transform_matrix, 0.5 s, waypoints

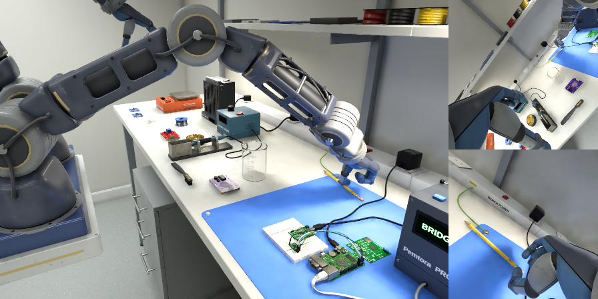R 881 -298 939, 4 22 -98, 98 -18 0, 12, tips 14 22 90, 14 57 91, 5 37 63, -9 34 56. L 485 65 1244, 0 0 -100, -100 0 0, 81, tips 13 10 103, 18 -89 104, 3 -89 105, -11 -90 102. Camera 295 -781 1325, 40 83 -38, 90 -45 -2
right matrix: 0.180 0.983 0.037 0.881 0.959 -0.183 0.217 -0.298 0.220 -0.004 -0.976 0.939; gripper: 0.012; thumb: 0.014 0.022 0.090; index: 0.014 0.057 0.091; middle: 0.005 0.037 0.063; ring: -0.009 0.034 0.056
left matrix: 0.000 -1.000 -0.001 0.485 -1.000 0.000 0.000 0.065 0.000 0.001 -1.000 1.244; gripper: 0.081; thumb: 0.013 0.010 0.103; index: 0.018 -0.089 0.104; middle: 0.003 -0.089 0.105; ring: -0.011 -0.090 0.102

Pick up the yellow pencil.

right matrix: 0.188 0.981 0.046 0.892 0.957 -0.193 0.216 -0.296 0.221 0.003 -0.975 0.921
